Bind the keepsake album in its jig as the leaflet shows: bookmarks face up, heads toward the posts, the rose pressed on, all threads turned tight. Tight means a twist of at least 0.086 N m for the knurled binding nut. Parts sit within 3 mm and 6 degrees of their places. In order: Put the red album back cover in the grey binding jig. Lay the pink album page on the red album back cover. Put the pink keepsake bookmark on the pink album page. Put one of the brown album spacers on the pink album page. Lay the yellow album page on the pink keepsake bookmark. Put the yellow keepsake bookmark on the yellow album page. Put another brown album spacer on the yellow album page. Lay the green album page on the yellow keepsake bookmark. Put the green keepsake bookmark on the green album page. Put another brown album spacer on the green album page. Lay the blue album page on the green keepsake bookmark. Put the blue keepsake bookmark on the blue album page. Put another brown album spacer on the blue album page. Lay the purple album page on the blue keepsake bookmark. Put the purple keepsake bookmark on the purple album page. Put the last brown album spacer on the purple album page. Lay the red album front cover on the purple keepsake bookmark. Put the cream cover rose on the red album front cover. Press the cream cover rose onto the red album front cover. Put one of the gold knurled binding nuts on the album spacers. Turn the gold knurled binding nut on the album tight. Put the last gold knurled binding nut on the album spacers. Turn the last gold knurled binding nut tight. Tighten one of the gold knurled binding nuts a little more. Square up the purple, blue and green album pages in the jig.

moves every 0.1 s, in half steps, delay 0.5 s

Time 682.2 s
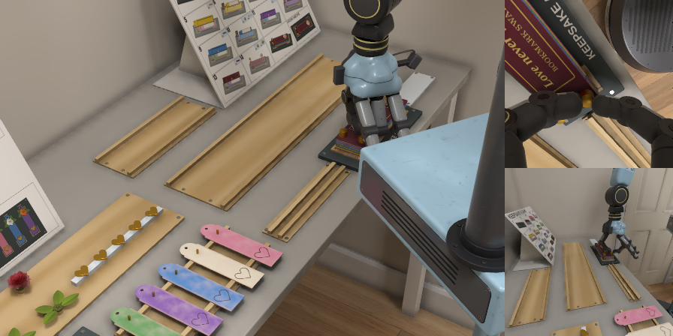C536 R547699543501600497525497403008t500481658i530625657m500513660r470624657e574519526

R500500502500616500500i500492505r500492505
R500500502500616500500i500492505r500492505
R500500502500614500500i500492505r500492505
R500500502500614498500i500492505r500492505e462500474
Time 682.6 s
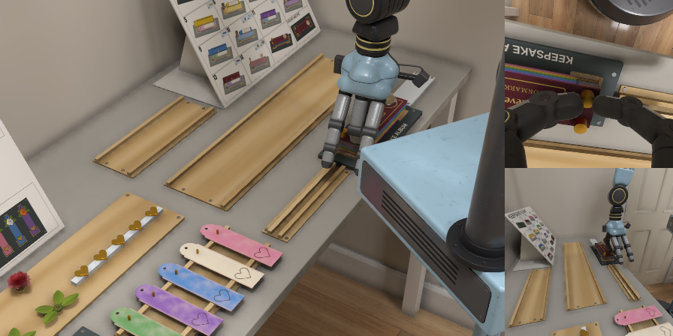C536 R547699543498600497450497413008t500482658i530616664m500514660r470616664e570518523

R500500502500616498500r500492504
R500500502500616500500
R502500502500612500500e459502475
R502500502502594500500m500487493r500496501
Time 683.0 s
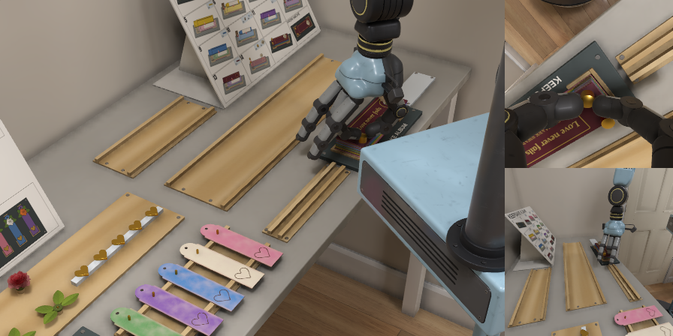C536 R547699543496600500402496481008t500482658i530606671m500514660r470606670e565518519

R500500502502570500500
R502500500500538500500
R502500500500514500500
hold
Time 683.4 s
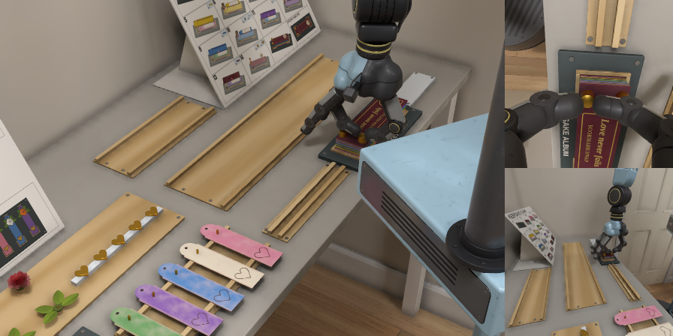C536 R547699543497600502421497561008t500483658i530600675m500514660r470598675e558518514

hold
R500498502500492500500t500506497m500490495
R498498500500482500500t500502499m500496498
R498496500500464500500t500499500m500501500
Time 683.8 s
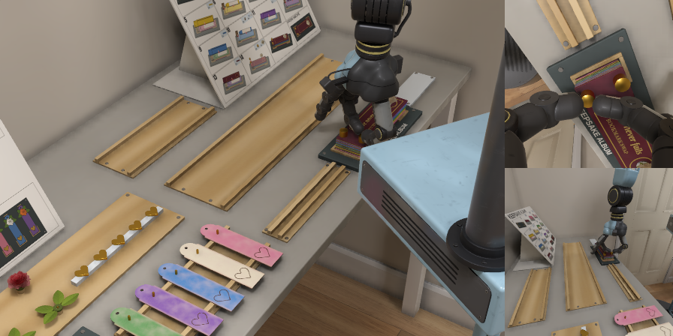C536 R547699543498600503455496589008t500482658i530599675m500514660r470594676e552518511

R500496500500442500500
R500496500500414500500t500499500m500502500
R500498498498392500500t500498500m500502500
R500500498498384500500t500497500i500512492m500504500r500514493
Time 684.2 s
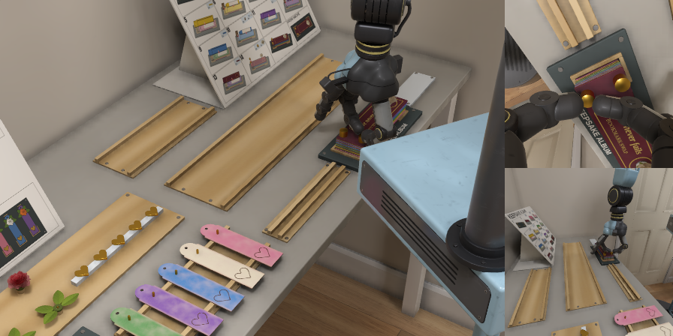C536 R546699543498600504450496587008t500482658i530599675m500514660r470594676e553518511

R500500498500382500500t500498500i500514491r500517491e529500520
R502500498500382500500i500515490m500502500r500521488
R502500498500382500500i500516489r500515490
R502500500498384500500i500512491r500512491
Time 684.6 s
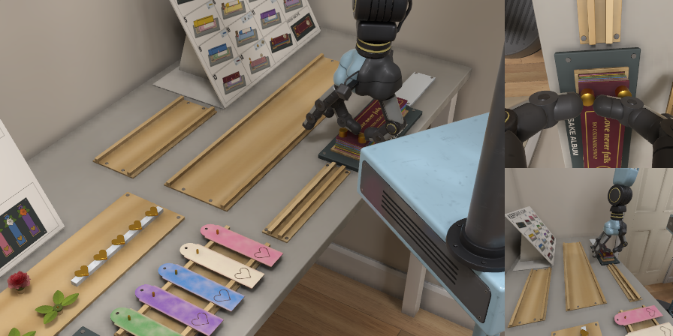C536 R546698543497600502411496545010t500481658i530599675m500515660r470594676e559517514

R502500500498384500500i500509493r500509493
R500500500500382500500
R500500500500382502500r500504497e523504515
R502502500500384502500
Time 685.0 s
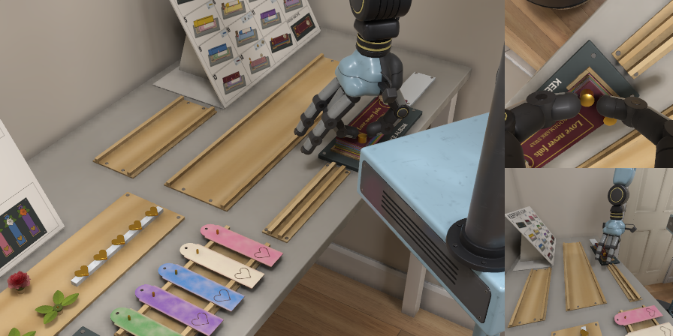C536 R546698543497600500404497471015t500480658i530613666m500518660r470613666e563517517

R502504500500388500500
R502504500500404500500
R500502500500430500500t500502500i500500499m500498500
R500502500500466500500t500505500m500495500
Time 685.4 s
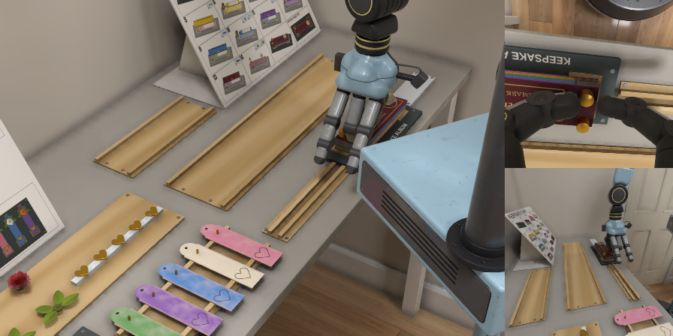C536 R547698543499600497461497408015t500479658i530624657m500518660r470624658e569518521

R500500500500496500500m500495500
R500500500500510500500t500500499m500495500
R500500498500518500500m500495500
R500500498500536500500t500501498i500505496m500497498
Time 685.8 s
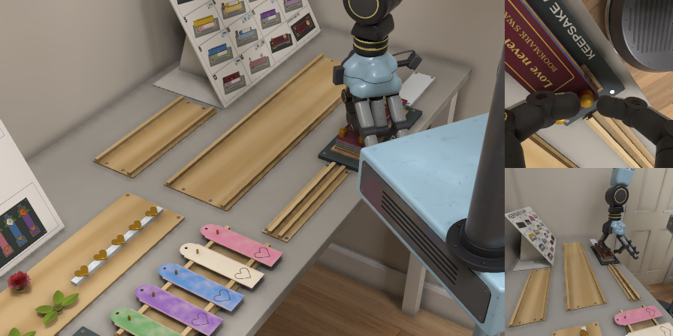C536 R547699543501600497535497406015t500479658i530624657m500518660r470625657e573519525

R500500500500558500500t500506497i500502498m500493496r500496503
R500500500500584500500t500509495i500497502m500490493r500492506
R498500500500606500500i500493506m500489493r500493506
R498500500500614500500t500509496i500493505m500488493r500492506
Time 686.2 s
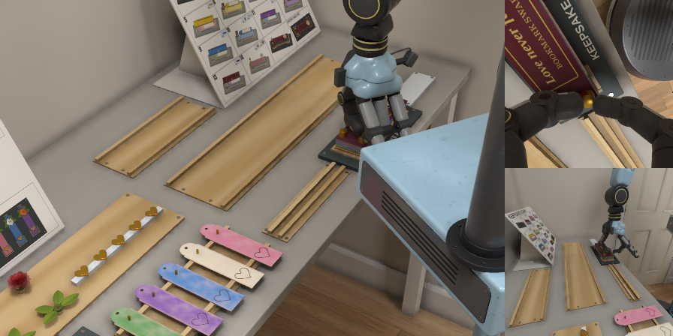C536 R547699543501600497540497408008t500482658i530619662m500514661r470625657e574519526

R498500500500616500500i500496503r500492506
R500500502500616500500i500496502r500492506e469498480
R500500502500616500500i500495503r500492505
R498500502500616500500m500487492r500492505
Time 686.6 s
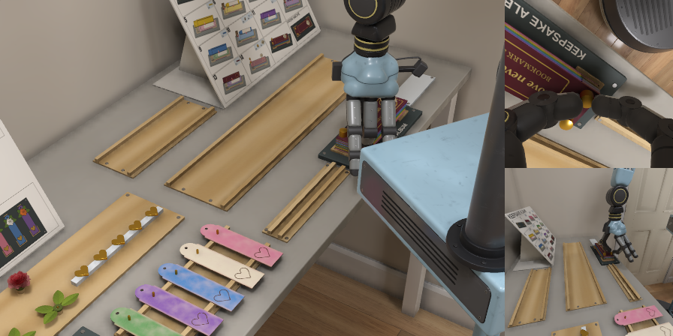C536 R547699543500600497491497400008t500482658i530616665m500513660r470619661e572519524

R500500500500616500500i500494504r500492505
R500500500500616500500i500494504r500492505
R500500500500616498500
R500500502500616500500i500499501r500497502
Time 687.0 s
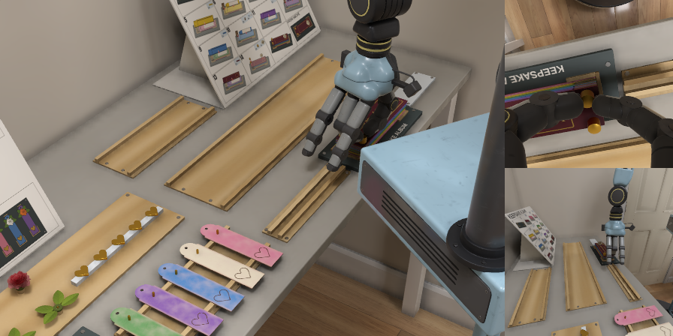C536 R547699543497600499413496450008t500482658i530608670m500513661r470610669e565518520

R500500502500612500500
R502500500500594500500i500502498
R500500500500570500500i500504497r500501499
R500500500500538500500
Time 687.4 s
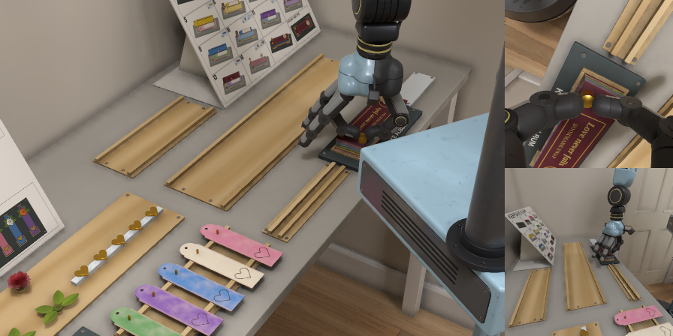C536 R547699543497600501406497534008t500482658i530603674m500513661r470601674e559518515

hold
Rr500498500
hold
Rt500506496i500505497m500490494r500498501
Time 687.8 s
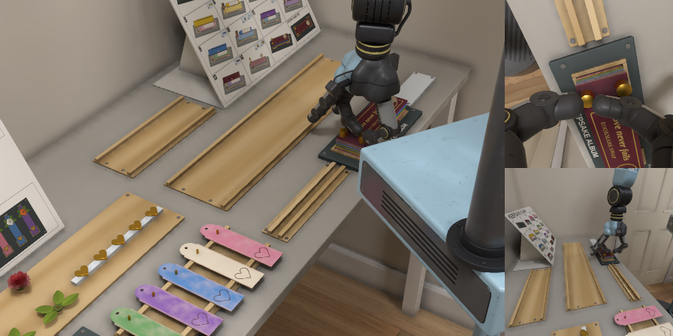C536 R546699543498600503445496583008t500482658i530603674m500513661r470600675e554518512

R500498500500494500500t500502499i500502499m500496498r500501500
R500496500500486500500t500499500i500500501m500501500r500502499
R500496500500466500500
R500496500500442500500t500498500m500502500
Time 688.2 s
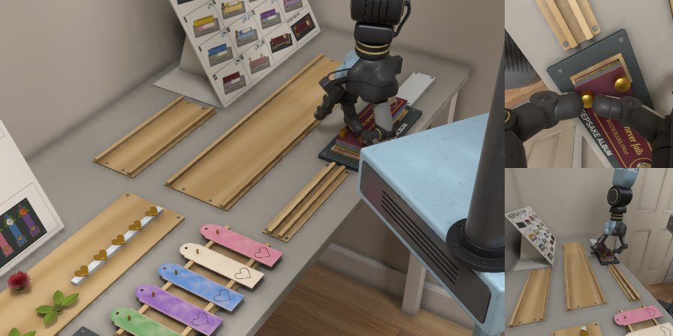C536 R546699543498600503454497589008t500482658i530601674m500513661r470599674e552519511

R500496500500414500500i500498501m500502500r500501500e525496514
R500498498500394500500t500497500i500502499m500504500r500505498
R500500498500384500500i500511493r500511493
R502500498500382500500t500499500i500518488r500516490
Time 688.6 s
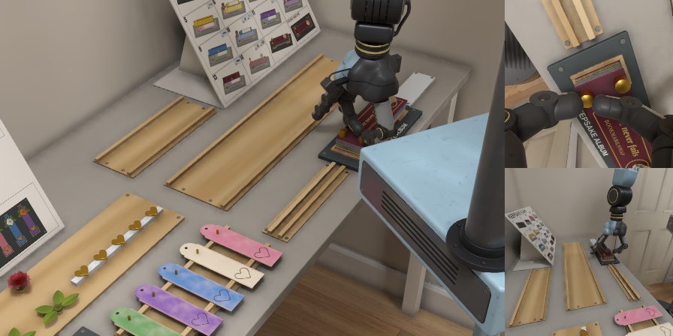C536 R546699543498600503444497583009t500482659i530601674m500514661r470600674e553518511

R502500498500382500500t500500499i500516488r500515490
R500500498498384500500i500514489r500513490
R500500500498384500500i500505495m500500499r500508493
R502500500498382502500i500505496e527502518
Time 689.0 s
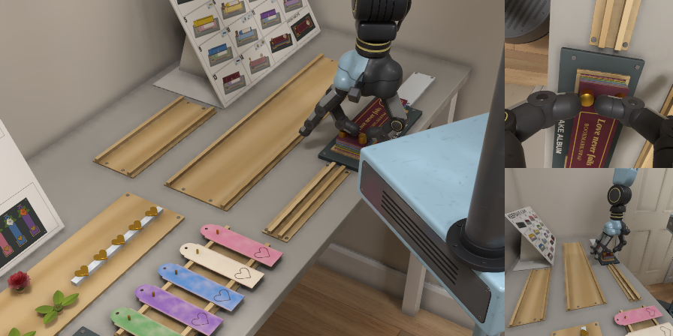C536 R546699543497600501403497524014t500479659i530603673m500517661r470604672e560518515

R502500500500382502500i500505496
R502500500500380500500i500508493r500505496
R502500500500382500500i500505496
R502502500500388500500i500503497r500504496
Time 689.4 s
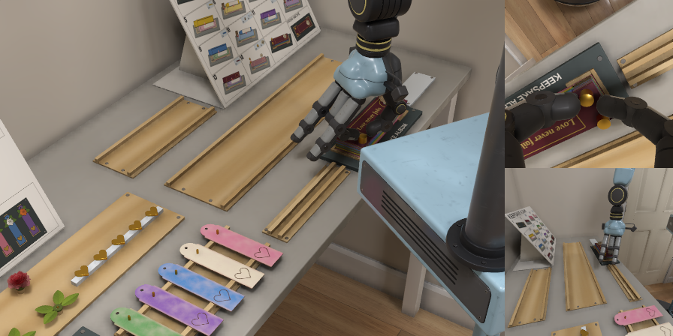C536 R547699543498600498419497442015t500479658i530618663m500518661r470619662e566518520

R502504500500406500500
R500504500500430500500t500502500m500499500r500501499
R500502500500464500500t500505500m500495500
R500500500500494500500
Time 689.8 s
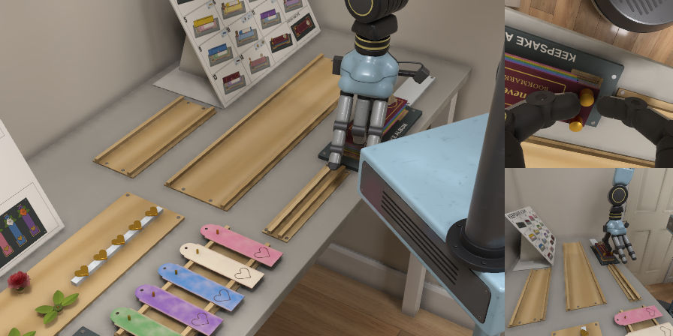C536 R547699543500600497482497402015t500479658i530623659m500518660r470622659e570518522

R500500500500510500500t500504500m500495500
R500500498500518500500t500499500m500495500
R500500498500536500500t500501499m500498499r500499501
R500502498500558500500t500504497i500495504m500493496r500495505
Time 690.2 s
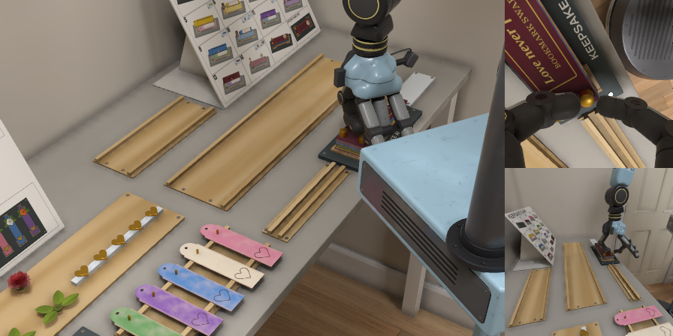C536 R547699543502600497544497410013t500481658i530624657m500517660r470625656e574519526

R500502500500586500500t500508495i500493506m500490493r500493506
R500500500500606500500i500493506m500489493r500493506
R498500500500616500500t500509496i500492506m500487493r500492506
R498500500500616500500i500492506r500492506
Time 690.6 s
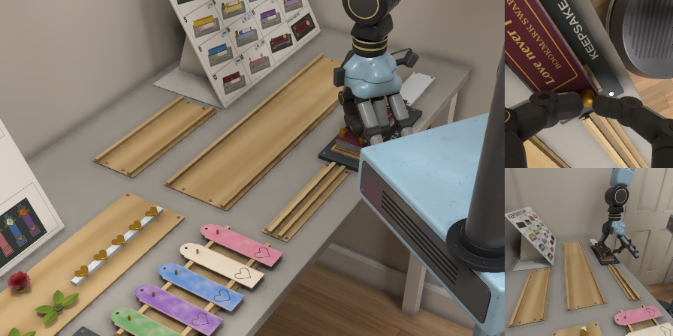C536 R547699543501600497535497406008t500482658i530624657m500513661r470625657e574519525

R500500500500616500500i500492506r500492506e471498482
R500500500500616500500i500492505r500492505
R498502502500616500500i500492505r500492505
R500502502500616500500i500492505r500493504
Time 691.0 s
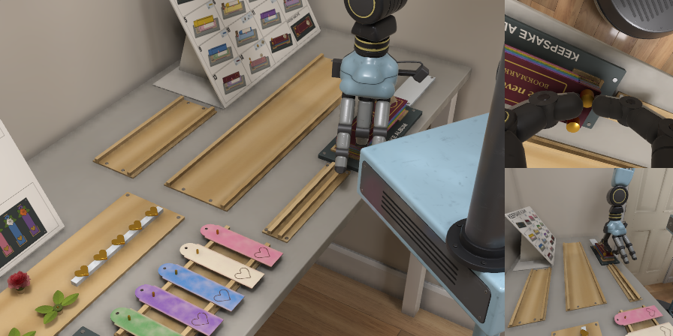C536 R547699543499600497460497408008t500482658i530617663m500513660r470617663e570519523

R500502502500616500500i500492505r500492504
R500502502500616500500i500493504r500493504
R500502502500614498500
R500502502500612498500m500487492r500495502
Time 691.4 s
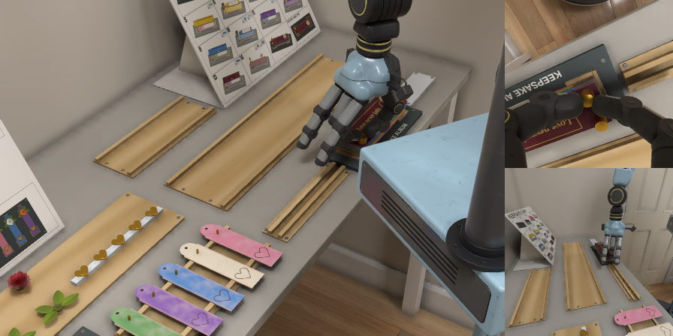C536 R547699543497600499408496460008t500482658i530608669m500513661r470609669e565518520

R498502500502594500500e458504471
R500502500502570500500
R500500500500538500500i500498500r500498501
hold
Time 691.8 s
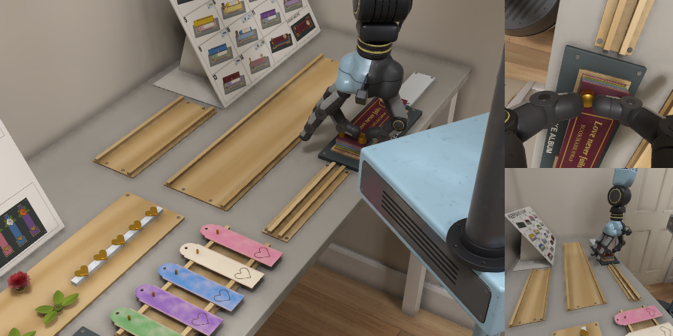C536 R547699543497600502415497553008t500482658i530599675m500514660r470600674e558518515

R500502500500500500500i500498501
Ri500498501
R500500500t500506497m500490494
R500498500500492500500t500502499i500499500m500496498
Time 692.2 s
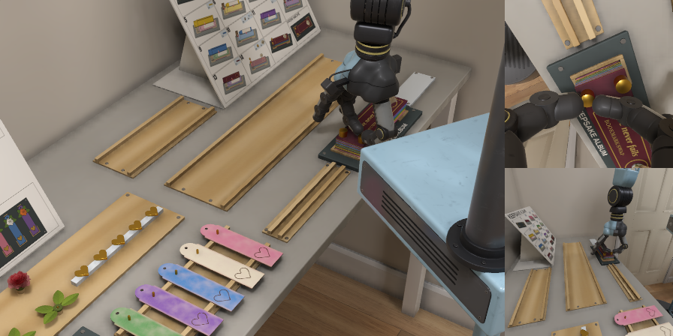C536 R546699543498600503454496589008t500482658i530598675m500514661r470596676e551519510

R500498500500484500500t500499500i500501499m500501500
R500496498500464500500
R500494498500442500500t500499500m500502500
R500496498500416500500t500498500m500502500
R500500500500394500500t500497500i500508496m500504500r500509496
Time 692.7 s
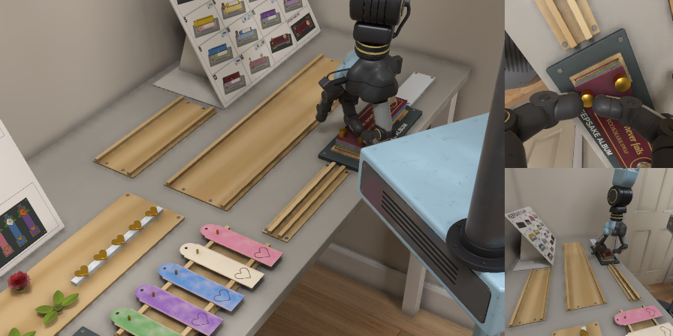C536 R546699543498600503454496589008t500482658i530595676m500514661r470595676e551519510

R500500500500384500500t500498500i500515492r500517491
R500500500498382500500i500517490r500523486
R502500498498382500500i500516490r500520486
R502500498498382500500i500513491
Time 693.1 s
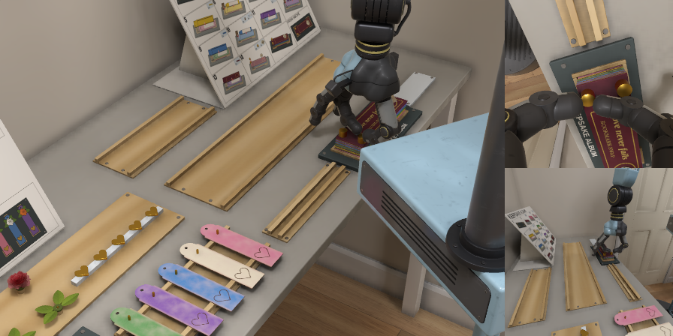C536 R546698543498600503428496570010t500482658i530596675m500515661r470594676e555518512

R502500498500384502500i500510492r500508493
R502500500500384502500i500507494e525502518
R502500500500384500500r500503497
R500500500500382500500
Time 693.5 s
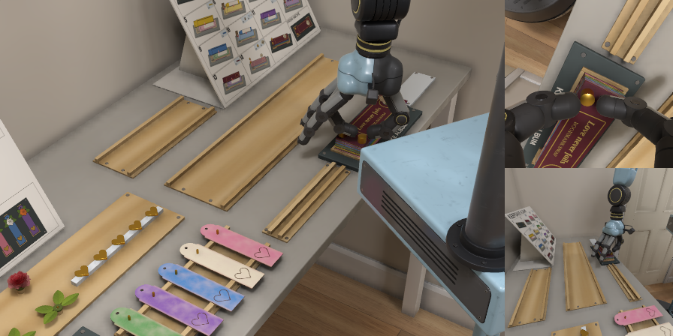C536 R546699543497600501400497503015t500480658i530609669m500518661r470609669e561518516

R502500500500382500500
R502502502500388500500
R500504500500406500500
R500504500498430500500t500502499m500497499
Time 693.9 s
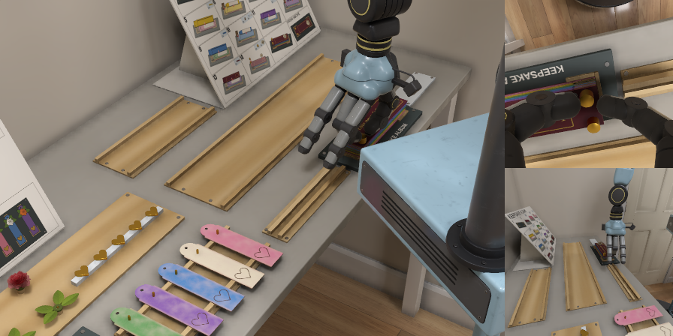C536 R547699543498600498442497419016t500479658i530623658m500518661r470623658e568518521

R502502500500464500500t500505499m500494499
R502500500500496500500t500505500
R498500498500512500500m500495500
R500500498500518500500t500499500m500499500
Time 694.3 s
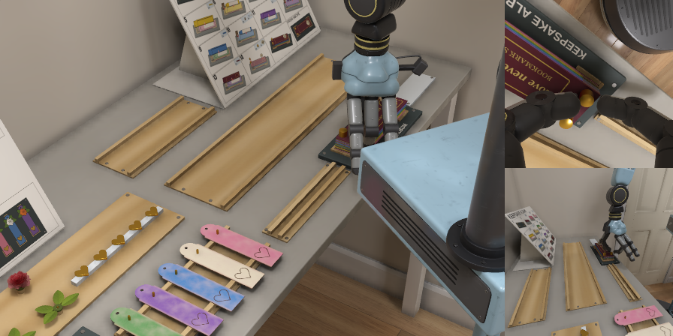C536 R547699543501600497522497402016t500479658i530624657m500518661r470624657e573519525

R500500498500534500500t500502498i500499501m500495497r500499502
R500502498500558500500t500505496i500493506m500491494r500495504
R500500500500586500500t500508495m500488493r500493506
R500500500500606500500i500492506r500492506e473496482
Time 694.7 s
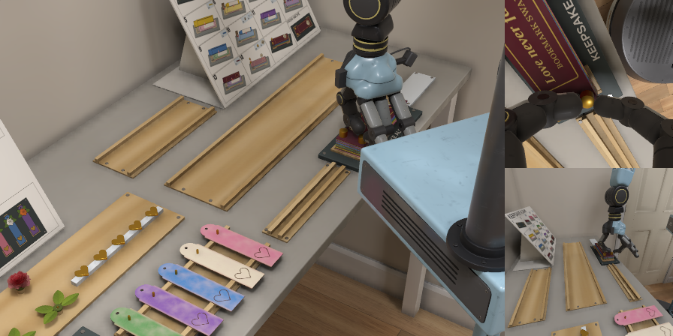C536 R547699543501600497542497409009t500482658i530624657m500514660r470624657e574519526

R498500500500614500500i500492506r500492506
R498500500500616500500t500508496i500492506r500492506
R500500502500616500500i500492505r500492505
R500500502500616498500i500492505r500492505
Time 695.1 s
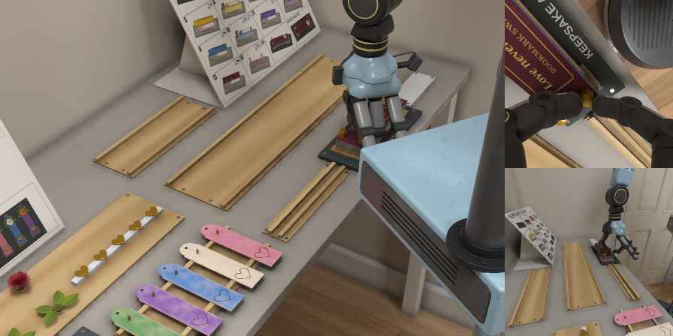C536 R547699543500600497511497401008t500482658i530621660m500513660r470622659e572519524

R500500502500616498500i500492505r500492505
R500500500500616500500i500492505r500492505
R500500500502616500500i500492505r500492505
R500500500500616500500i500494503r500491504
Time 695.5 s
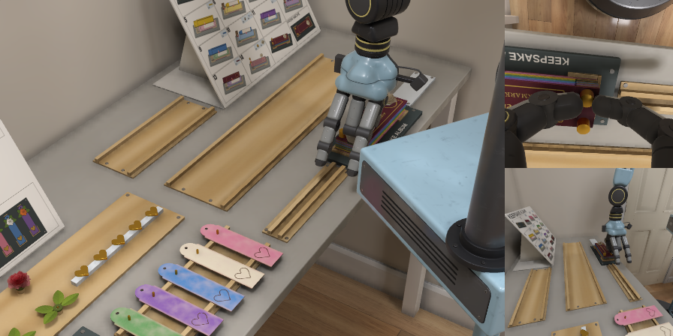C536 R547699543497600498433496426008t500482658i530612667m500513660r470613666e567518521

R500500500500616500500e461502476
R500500502500612500500m500487493r500495502
R500500502502594500500i500498501
R500500500502570500500
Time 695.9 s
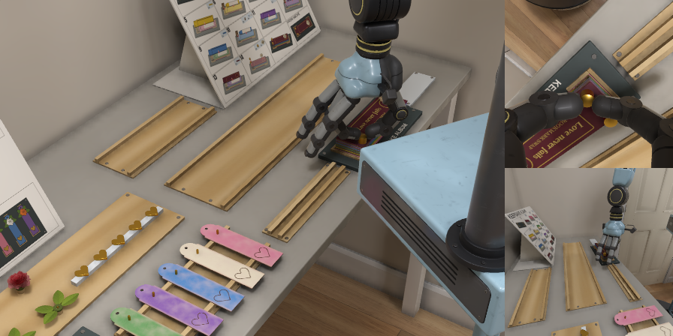C536 R546699543497600500400497502008t500482658i530602673m500513660r470603672e561518517

R502500500500538500500
hold
hold
R500500500500494500500t500506496i500499500m500490495
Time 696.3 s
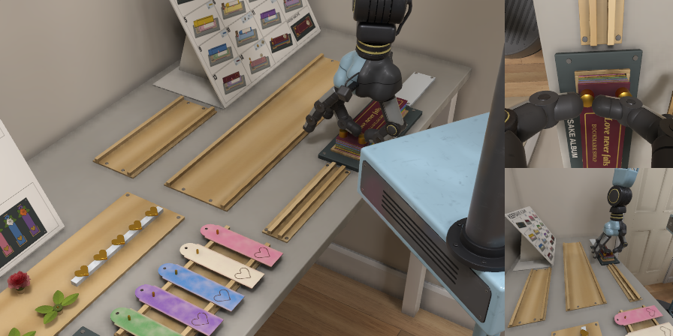C536 R546699543498600503434496575008t500482658i530597675m500513660r470595675e553518512

R500498500500484500500t500502499i500499500m500497499
R500496500500464500500t500499500i500501500m500501500
R500496500500442500500i500501500
R500498500500414500500t500498500
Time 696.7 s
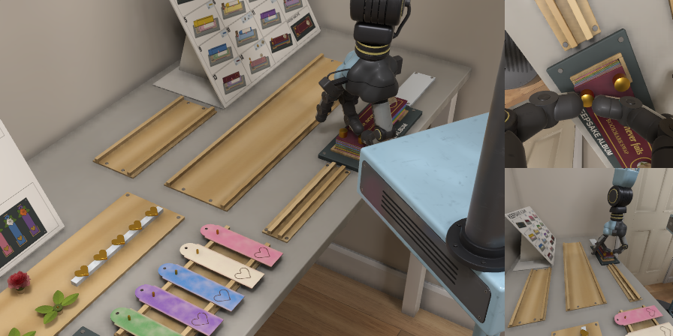C536 R546699543498600503455496589008t500482658i530596676m500513660r470595676e551519510

R500498500500394500500t500497500i500508496m500504500r500509496
R500498498500384500500t500498500i500516491m500504500r500519490
R500500498500382500500i500516490r500520489e531500520
R500500498498382500500i500514491r500517488
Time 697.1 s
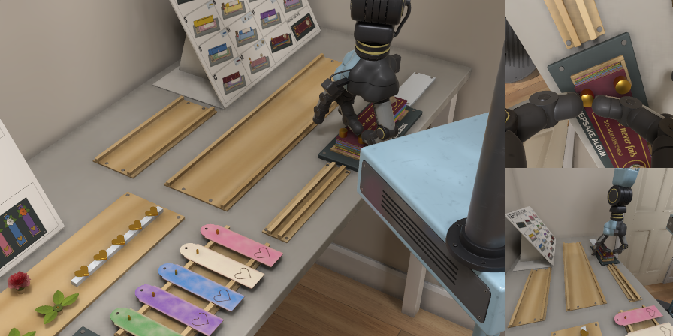C536 R546699543498600503439496579009t500482658i530596676m500513660r470595676e554518512

R502500500498384500500i500512491r500512490
R502500500500384500500i500511491r500509492
R502500500500384502500
R500500500500382500500r500504497e523502517
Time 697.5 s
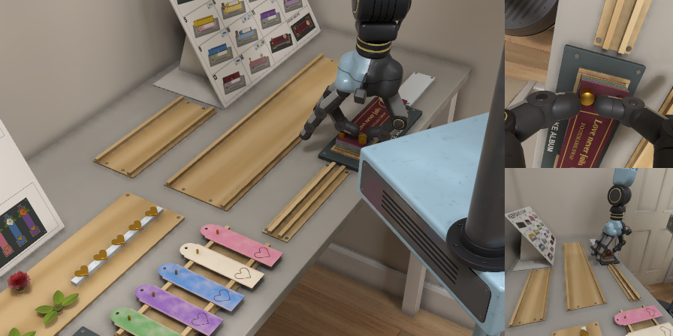C536 R546699543497600501403497524013t500480658i530603673m500516660r470603673e560518515

R502500500500382500500i500505496
R502502498498384500500e517504515
R502502500498388500500
R502504500500404500500i500502498
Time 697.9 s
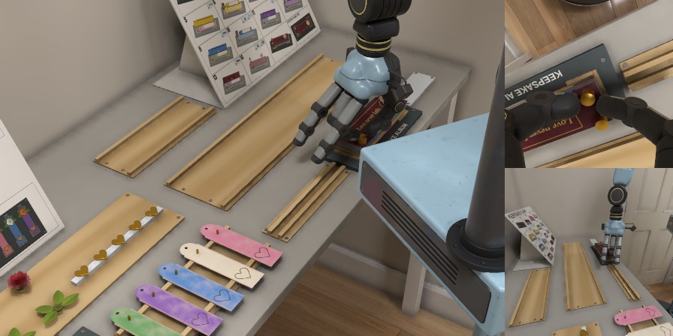C536 R547699543497600498419497442015t500479658i530619662m500518660r470621660e566518519

R500504500500428500500t500502500m500498500
R500502500500466500500t500506500m500495500
R500500500500496500500
R500500498500512500500m500495500
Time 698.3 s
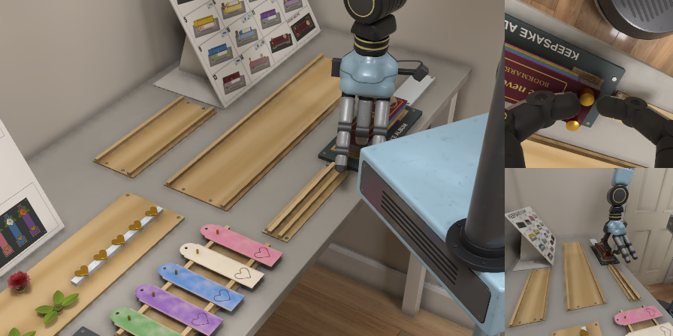C536 R547699543500600497492497400015t500479658i530622659m500518660r470625657e571519523

R500500498500518500500t500499499m500495500
R500500498500536500500t500501498m500497498r500499501
R500500500500558500500t500504496i500495504m500492495r500494505
R500500500500584500500t500508495i500493506m500489493r500493506
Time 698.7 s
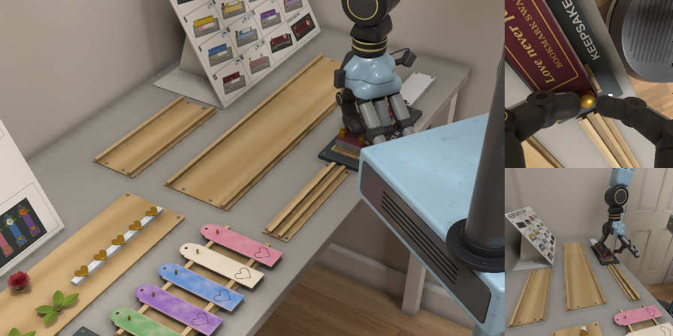C536 R547699543502600497544497410010t500482658i530624657m500515660r470625657e573519526

R500500500500606500500i500493506m500488493r500493506
R500500500500616500500t500509496i500492506r500492506
R498500500500616500500i500492506r500492506
R498500500500616500500i500492506m500487493r500492506
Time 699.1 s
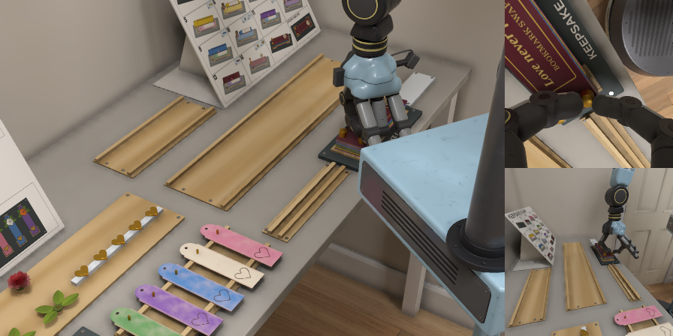C536 R547699543501600497525497403008t500482658i530624657m500513661r470624657e572519525

R498500500500616500500i500492505r500492505e467498478
R498500502500616498500i500492505m500487492r500492505
R498500502500618498500i500493504r500492505
R500500502502618500500i500492504r500492504
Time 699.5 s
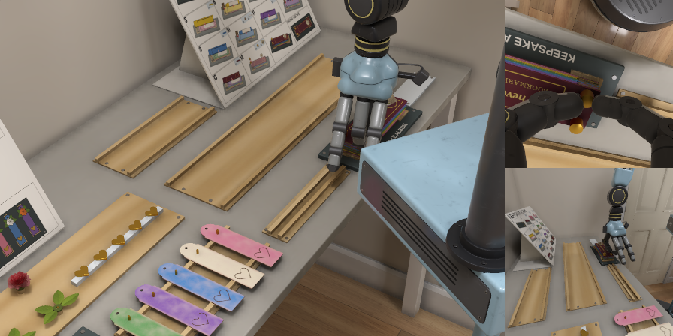C536 R547700543499600497460496408008t500482658i530617663m500513660r470617663e569519523

R502500500502616500500
R500500500500616500500i500494503r500496502
R498500500500612500500i500494503r500495502
R500500502500594500500
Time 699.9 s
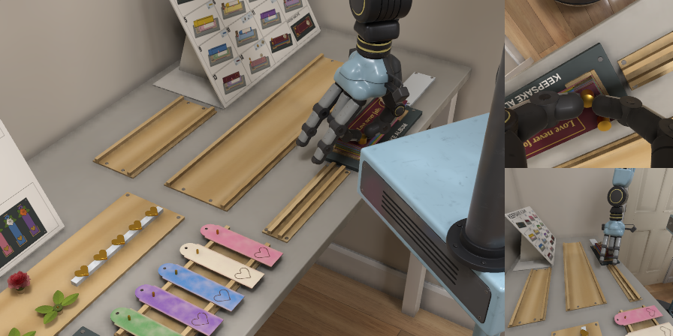C536 R546699543497600499402497481008t500483659i530606671m500513661r470606671e561518517

R502500500500570500500
R500500500500538500500
hold
hold
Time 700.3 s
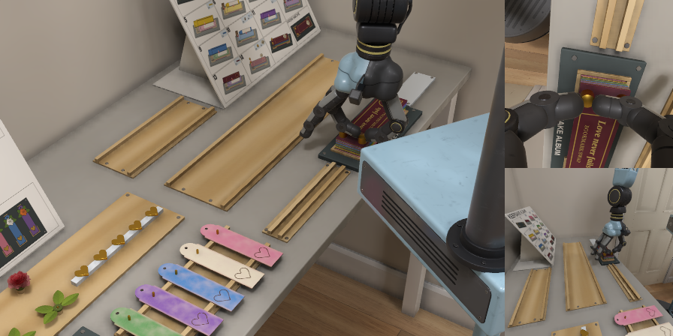C536 R546699543497600502415496553008t500483659i530599674m500513661r470599674e557518514

R502500500500494500500t500506497m500490494
R502498500500486500500t500502499m500496498
R502496500500464500500t500499500m500501500
R500494500500442500500
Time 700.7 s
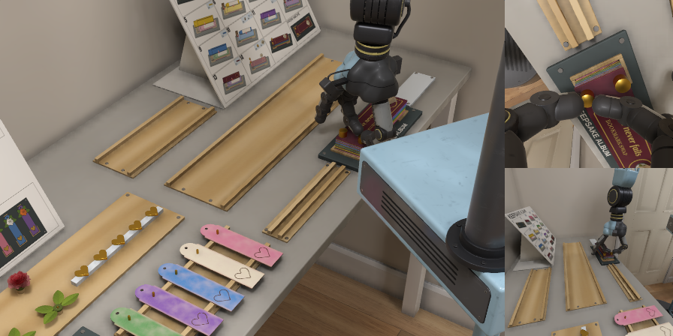C536 R546699543498600503455496589008t500483659i530595676m500513661r470595676e551519510

R500496500500414500500t500499500m500502500
R500498500500394500500t500498500m500502500
R502500500500384500500t500497500i500507497m500504500r500507497
R502500498500382500500i500517491r500518490e531500522
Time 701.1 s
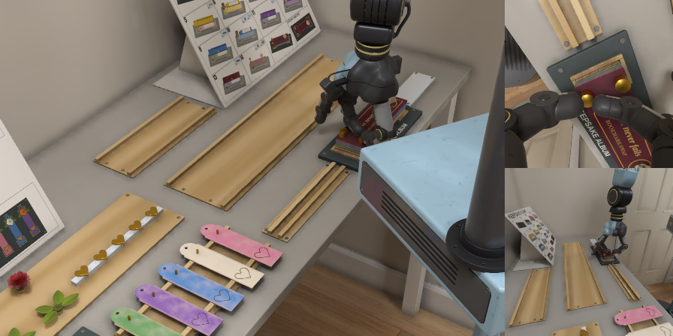C536 R546699543498600503451496587008t500482659i530595676m500513661r470595676e552519511

R500500498500382500500t500499499i500519489r500520488
R500500498498382500500i500515490m500501499r500518488
R502500500498382500500i500512491r500514490
R502500500498384500500i500511491r500510492
